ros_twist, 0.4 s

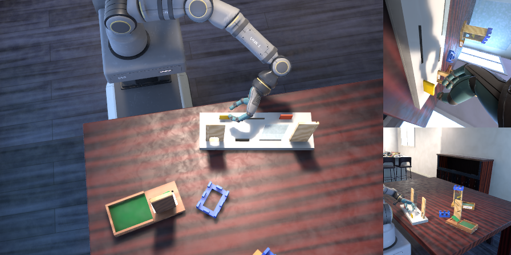R 384 314 76, -14 -81 -57, 99 -16 -1, 19, tips 13 24 104, 18 55 105, 3 56 105. Base. Camera 975 129 1398, -39 3 -92, 15 99 -3

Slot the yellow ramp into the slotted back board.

twist: {linear: {x: 0.000, y: -0.010, z: -0.018}, angular: {x: 0.00, y: 0.00, z: 0.00}}
gripper: {position: 0.019}
thumb: {thumb_x: 0.000, thumb_y: 0.000, thumb_z: 0.000}
index: {index_x: 0.000, index_y: 0.000, index_z: 0.000}
middle: {middle_x: 0.000, middle_y: 0.000, middle_z: 0.000}
cmd_vel: {linear: {x: 0.000, y: 0.000}, angular: {z: 0.000}}
